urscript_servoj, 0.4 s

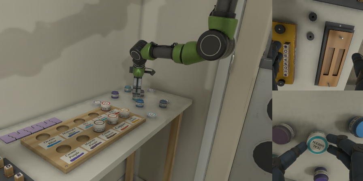R joints 9 -5 90 -34 -62 -120, 454 -334 42, -1 1 -100, -50 86 1, 34, tips 0 -27 145, 12 24 147, -12 24 146. L joints 47 42 33 -28 -110 -47, 409 640 118, -7 -8 -99, -100 -5 7, 126, tips 0 75 145, 12 -74 147, -12 -74 147. Torso joints 788. Base. Camera -63 523 378, 49 -81 -31, -84 -54 8
servoj([0.1615, -0.0873, 1.5734, -0.5855, -1.0847, -2.0890]) # right
rq_move(186) # right
set_thumb([0.000, -0.027, 0.145]) # right
set_index([0.012, 0.024, 0.147]) # right
set_middle([-0.012, 0.024, 0.146]) # right
servoj([0.8181, 0.7389, 0.5818, -0.4868, -1.9261, -0.8209]) # left
rq_move(0) # left
set_thumb([0.000, 0.075, 0.145]) # left
set_index([0.012, -0.074, 0.147]) # left
set_middle([-0.012, -0.074, 0.147]) # left
set_torso([0.788])
set_base([0.000, 0.000, 0.0000])

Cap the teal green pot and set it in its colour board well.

servoj([0.1613, -0.0824, 1.5460, -0.5918, -1.0674, -2.0749]) # right
rq_move(221) # right
set_thumb([0.000, 0.013, 0.124]) # right
set_index([0.012, -0.009, 0.131]) # right
set_middle([-0.012, -0.009, 0.131]) # right
servoj([0.8167, 0.7401, 0.5805, -0.4866, -1.9267, -0.8194]) # left
set_base([0.000, 0.000, 0.0002])
